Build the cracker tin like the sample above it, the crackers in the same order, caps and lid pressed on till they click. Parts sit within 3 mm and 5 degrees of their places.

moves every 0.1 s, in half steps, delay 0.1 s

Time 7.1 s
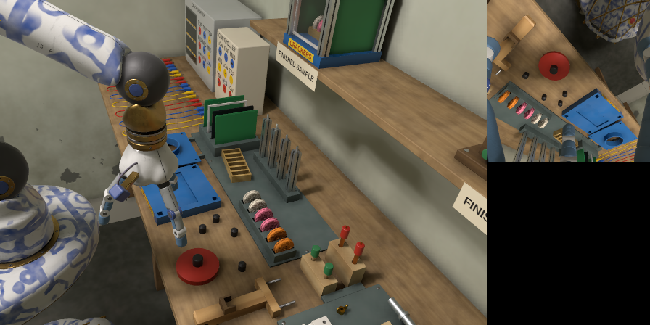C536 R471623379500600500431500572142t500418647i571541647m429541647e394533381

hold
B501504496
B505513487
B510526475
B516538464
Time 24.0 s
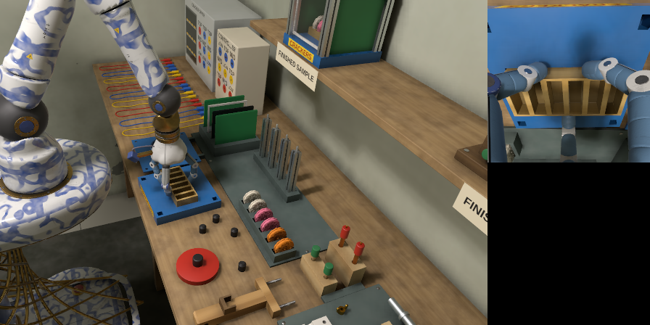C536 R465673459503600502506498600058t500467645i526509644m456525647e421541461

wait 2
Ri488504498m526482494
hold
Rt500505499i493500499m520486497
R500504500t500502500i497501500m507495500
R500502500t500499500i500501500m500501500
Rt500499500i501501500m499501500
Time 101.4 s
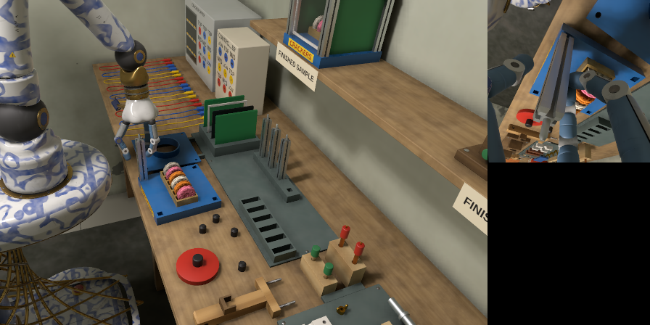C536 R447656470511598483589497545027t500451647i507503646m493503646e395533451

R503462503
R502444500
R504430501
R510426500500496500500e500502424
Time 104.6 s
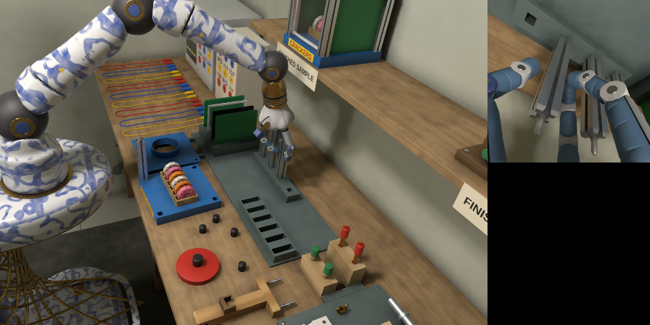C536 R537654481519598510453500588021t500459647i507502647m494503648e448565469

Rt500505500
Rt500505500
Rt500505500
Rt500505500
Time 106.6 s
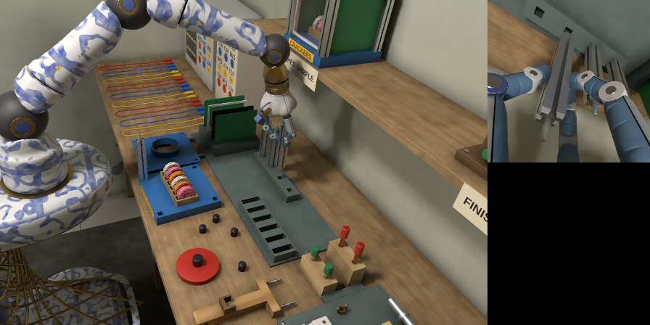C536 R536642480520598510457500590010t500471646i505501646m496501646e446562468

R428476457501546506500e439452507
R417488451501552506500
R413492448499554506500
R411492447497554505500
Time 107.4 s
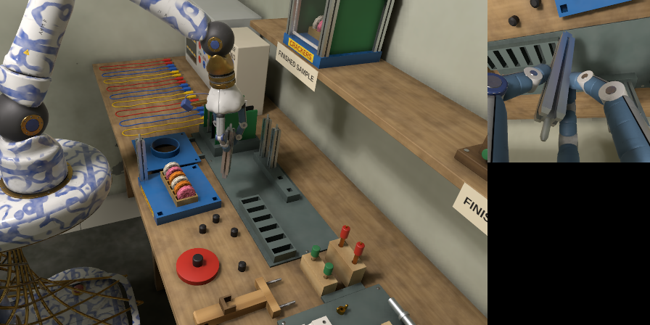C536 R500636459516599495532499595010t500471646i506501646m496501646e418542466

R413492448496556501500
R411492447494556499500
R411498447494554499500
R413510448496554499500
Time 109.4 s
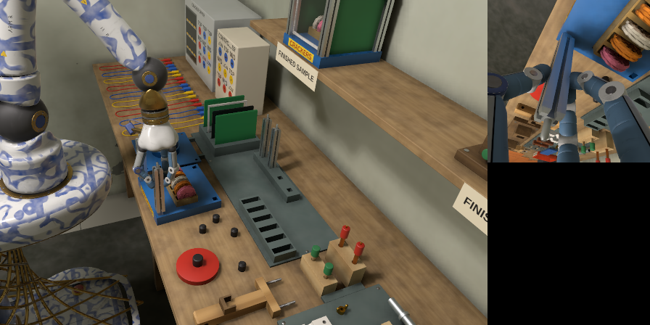C536 R465653437511598482589499546010t500471646i506501646m496501646e400534452

R500512500
hold
hold
hold
Rt500485501i500502499m499502499
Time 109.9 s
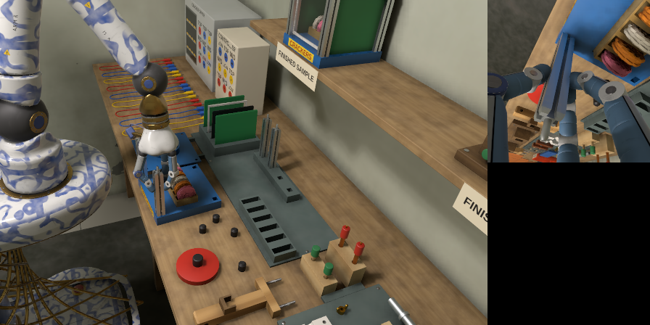C536 R465655437511598482589499546010t500471646i506501646m496501646e403535455

Rt500484501
Rt500483501
Rt500485499m501501499
Rt500494500
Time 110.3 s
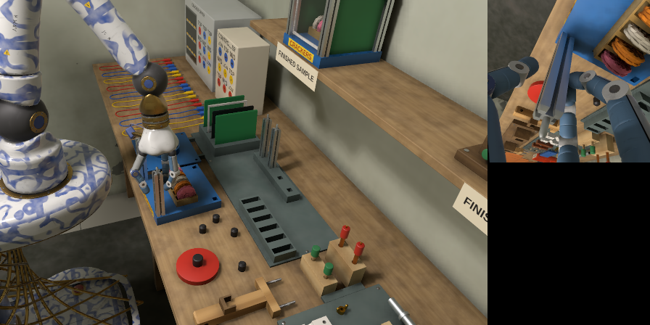C536 R465655437511598482589499546024t500455647i507503646m493503646e403535455

Rt500499500
hold
hold
hold
R502480502
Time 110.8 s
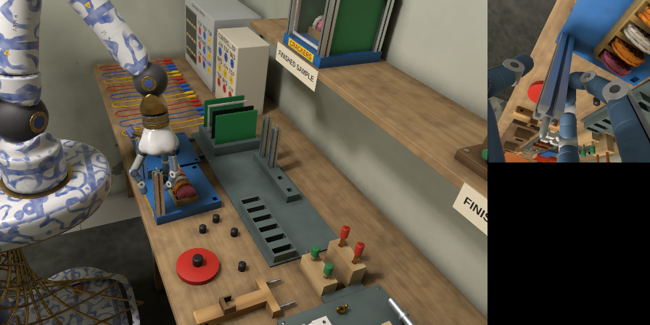C536 R465655437511598482589499546027t500451647i507503646m493503646e403535455

R503456503
R500438502
R503426503500498500500
R513424505500492502500
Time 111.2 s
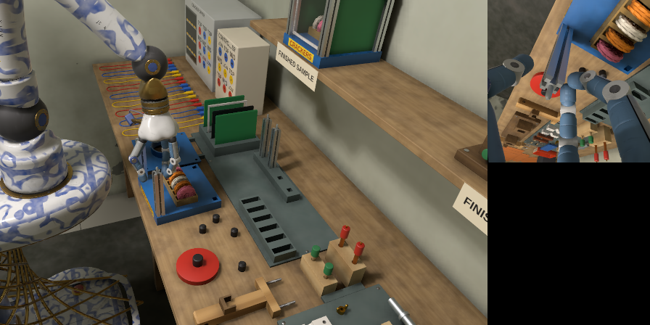C536 R465645438511598482589499546027t500451647i507503646m493503646e397533441

R523432517500484502500
R533462534502474502500
R542490540501468504500
R549502546501464504500e516498667
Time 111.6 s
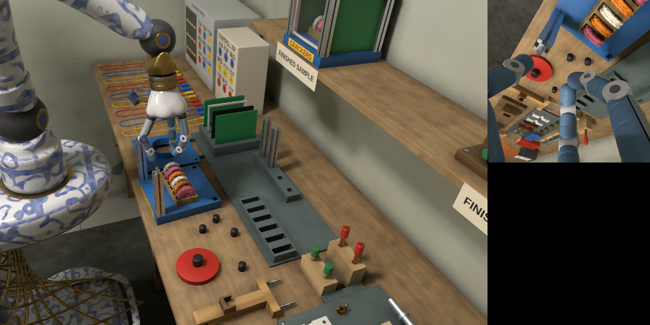C536 R471634443512598485581499559027t500451647i507503646m493503646e395533428

R563504559502454500500e525514684
R577514568502444500500e550528632
R583522570503438503500e566532580
R582524574504438501500
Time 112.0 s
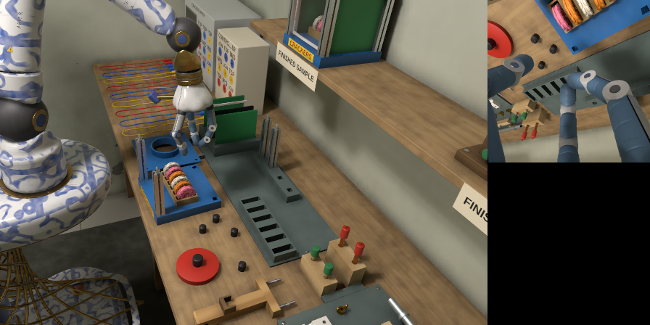C536 R486636456514598490554501584027t500451647i507503646m493503646e402536461

R578520573504440499500
R580520573504440499500
R580520573503438497500
R580518575503438495500
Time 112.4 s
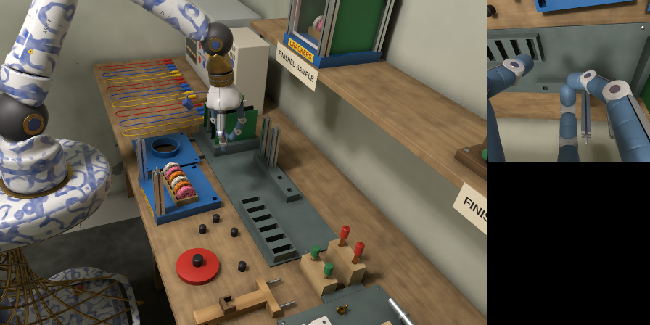C536 R504640473516599498511500599027t500451647i507503646m493503646e418544471

R576516572504442493500e558540517
R574518566502446492500
R558520554502456492500
R539518535503468495500
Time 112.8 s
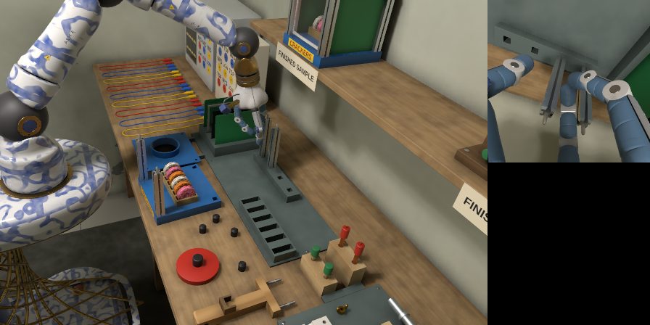C536 R520645488519598506469500595027t500451647i507503646m493503646e431553476

R520510519503484497500
hold
hold
hold
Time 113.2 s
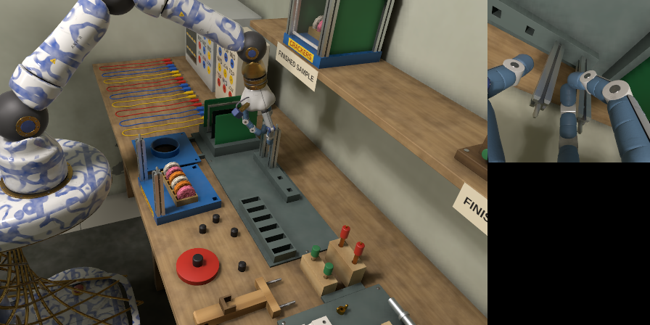C536 R524647492520598509459500591027t500451647i507503646m493503646e436557476

hold
hold
R511510505t500505500i497499501m504499501
R521524509500498500500
R526530510t500505500
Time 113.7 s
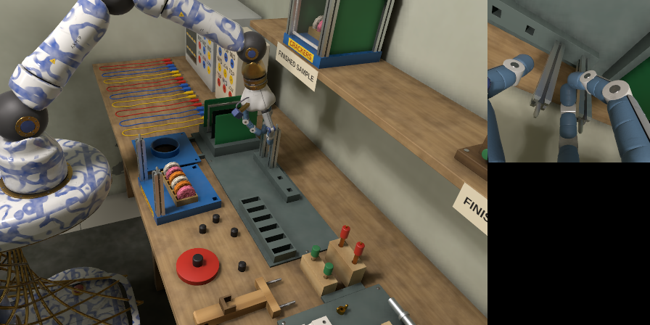C536 R525647492520597509459500591026t500452647i507503647m493503647e437558476

R526526510t500505500m503499499
R525520508t500505500
R523516507t500505500
R514508503t500505500
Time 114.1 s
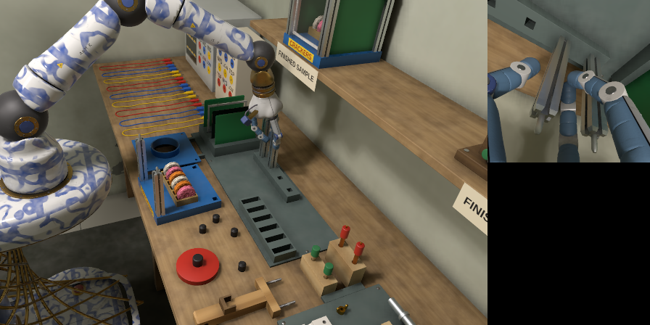C536 R531653494520598509458500591021t500459647i507503648m494503648e443564477

Rt500505500
Rt500505500
Rt500505500
Rt500505500
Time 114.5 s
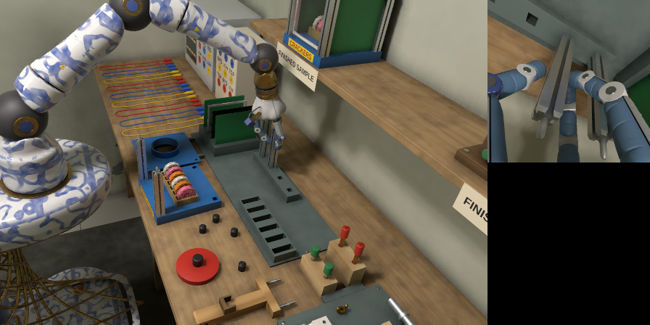C536 R532654494520597509458500591017t500465647i507503648m494503648e444566477

Rt500505500
Rt500501500i496499498m504499498
Rt500508497i486493492m514493492
Rt500516493i477488483m523487483
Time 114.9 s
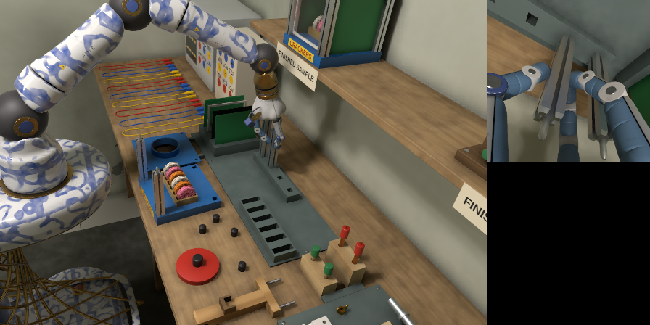C536 R532654494520597510458500591014t500469647i507503648m494503648e444566477

Rt500522491i471484476m529484476
hold
hold
R500480500
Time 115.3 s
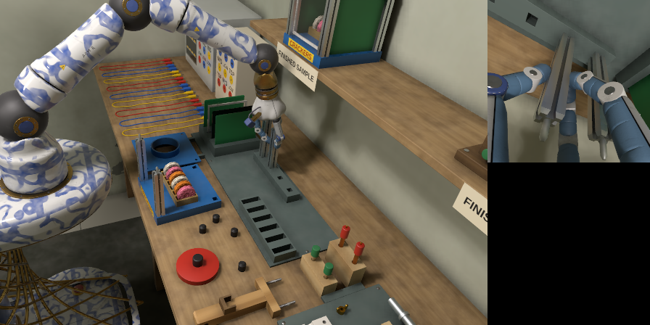C536 R532654494520597510458500591010t500471646i505501647m495501647e444566477

R500460500
R493452496
R483452492
R462464485e462462496
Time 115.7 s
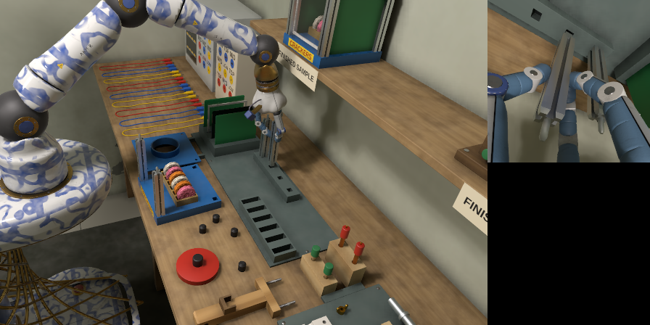C536 R532648494520597510458500591010t500471646i505501647m495501647e442563476

R439480478500498500500
R419488476
R409494478500498500500
R401498486498496502500
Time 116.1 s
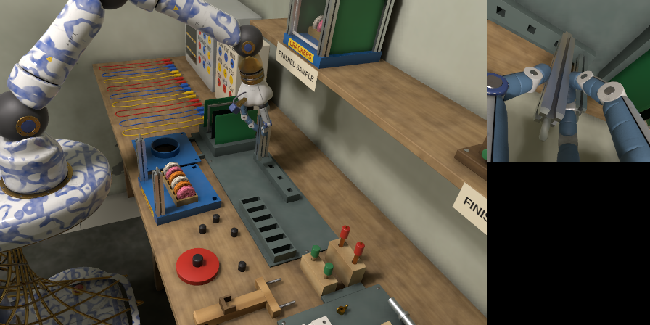C536 R520642490521597510458500591010t500471646i505501647m495501647e431552473

R399502494
R398506500500498502500
R399508502500496502500
R403508503
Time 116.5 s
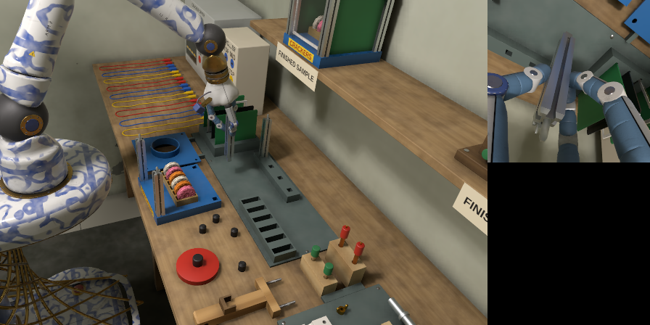C536 R497643488521597510456500590010t500471646i505501647m495501647e416541467

R413510503500498502500
R434518504e467488484
R456522503
R479514502
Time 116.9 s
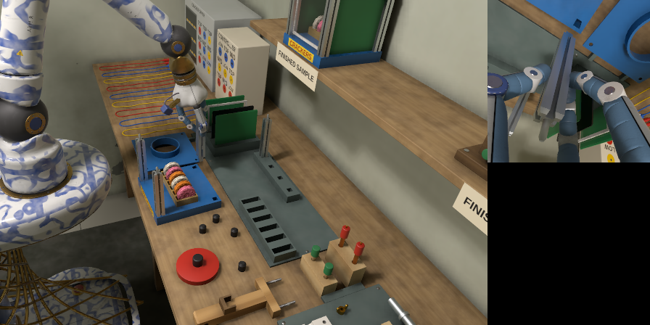C536 R479646489521597511454500589010t500471646i505501647m495501647e405536460

hold
hold
hold
R500508500
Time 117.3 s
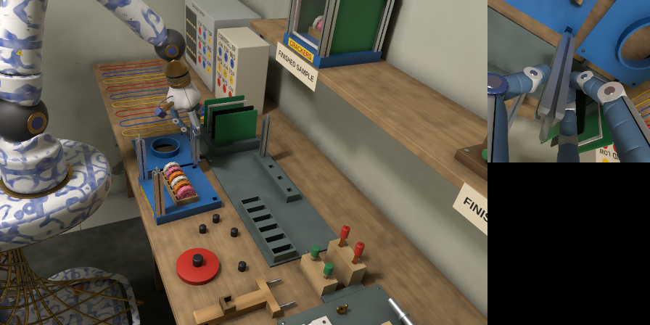C536 R476648489520597511454500589010t500471646i505501647m495501647e404536460

R500516500498502502500
R500516500
R500512500
R500512500
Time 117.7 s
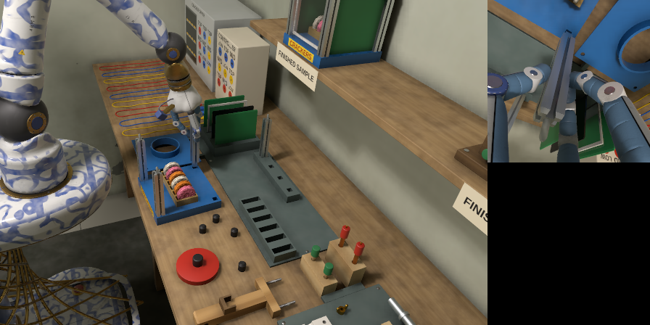C536 R476651489519598509455500589010t500471646i505501647m495501647e405537462

R500514500
R500518500
R500520500
R500512500
